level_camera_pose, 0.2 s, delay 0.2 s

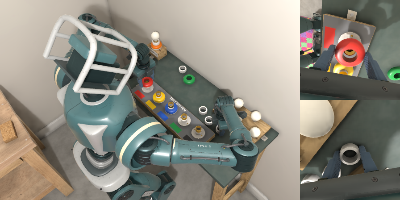R 202 1180 658, 0 100 0, 9 0 -100, 40. L -139 1103 915, 0 100 0, 77 0 64, 63. Base. Camera 1195, -9 81 58, 99 11 0
R550795414500600500509500400040 L465776479500600500577500564063 B500500500

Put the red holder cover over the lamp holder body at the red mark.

R550795414500600500509500400030 L465778479500600500577500564055
